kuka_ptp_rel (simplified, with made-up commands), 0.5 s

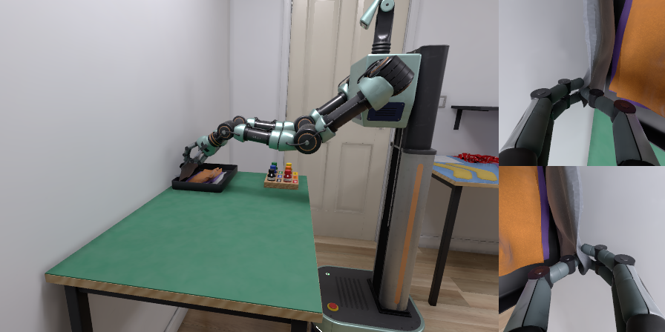R joints 46 -9 50 7 -43 -7, 817 -98 122, 77 23 -59, 60 2 80, 0, tips 0 -6 142, 12 7 145, -12 8 145. L joints 42 -11 55 -2 -44 1, 808 98 121, 79 -16 -59, -60 -3 -80, 0, tips 0 6 143, 12 -5 145, -12 -6 145. Torso joints 668. Base. Camera 350 1187 386, 17 -96 -24, -98 -18 2

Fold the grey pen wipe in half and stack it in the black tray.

R: PTP_REL {A1 -6.04, A2 -0.07, A3 6.74, A4 1.34, A5 -1.01, A6 -1.84}
L: PTP_REL {A1 -5.51, A2 -0.12, A3 5.97, A4 1.57, A5 -1.17, A6 -2.11}
